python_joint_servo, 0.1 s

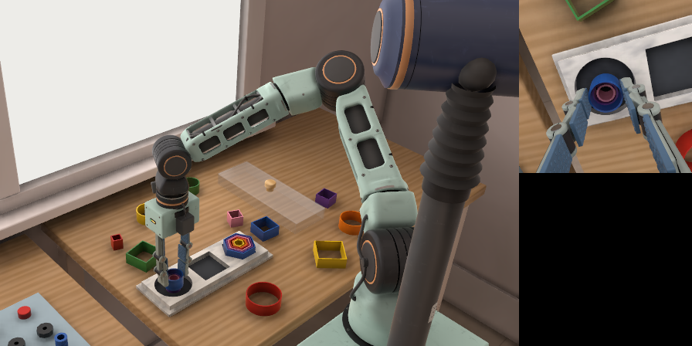R joints -146 -58 -110 110 -63 64 64, 473 124 59, 0 -1 -100, 0 -100 1, 40. Torso joints 386. Base. Camera -376 784 970, 58 -62 -52, -70 -71 7
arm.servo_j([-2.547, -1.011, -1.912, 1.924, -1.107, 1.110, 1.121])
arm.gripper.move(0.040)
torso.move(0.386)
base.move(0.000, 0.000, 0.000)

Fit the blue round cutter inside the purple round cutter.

arm.servo_j([-2.554, -1.023, -1.930, 1.928, -1.126, 1.093, 1.131])
arm.gripper.move(0.036)
